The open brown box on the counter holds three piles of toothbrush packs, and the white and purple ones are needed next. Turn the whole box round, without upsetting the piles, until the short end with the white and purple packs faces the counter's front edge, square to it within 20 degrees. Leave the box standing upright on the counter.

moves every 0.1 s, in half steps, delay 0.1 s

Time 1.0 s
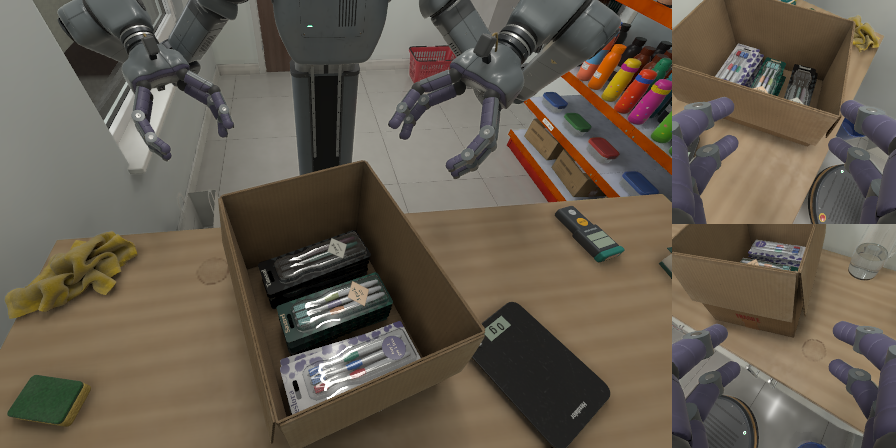C550 R433599386548566442422501437103t522435676i522558676m478558676r478442676e378620508 L537587369441568457437494577105t522565676i522441676m478441676r478558676e611613470

R556484469505494505500t500509500i500488500m500488500r500512500 L405490507512494499500t500491500i500512500m500512500r500488500e465490439
R554484471505494505500t500509500i500488500m500488500r500512500 L404496505512494499500t500491500i500512500m500512500r500488500e459492440
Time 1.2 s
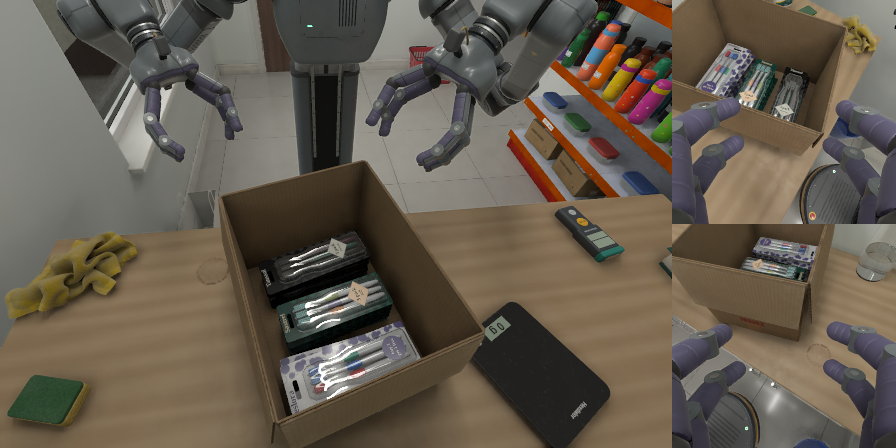C550 R439597382547569445424501435091t522440676i522551676m478551676r478449676e372615499 L526585370443571459435491576093t522560676i522448676m478448676r478552676e608611463

R551484474506496507500t500509500i500488500m500488500r500512500 L404500505512496499500t500491500i500511500m500511500r500489500e454492444
R547484475506496507500t500509500i500488500m500488500r500512500 L406506504513496501500t500491500i500505500m500505500r500495500e451494449
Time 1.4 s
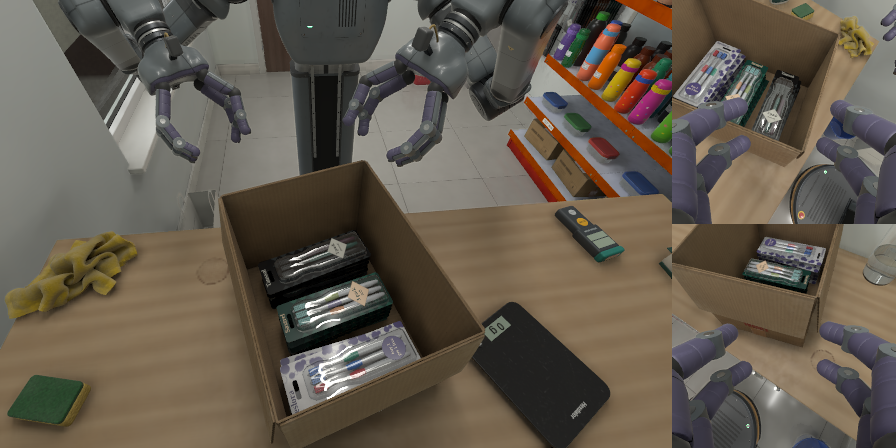C550 R445595379547571448425501434079t522446676i522544676m478544676r478456676e366609489 L515585370444573461433488573080t522554676i522455676m478455676r478545676e604610456

R540486479505496505500t500511500i500488500m500488500r500512500 L412514505513494501500t500489500i500505500m500505500r500495500e451498457
R533488485503498503500t500512500i500488500m500488500r500512500 L424518504511496501500t500488500e456502466
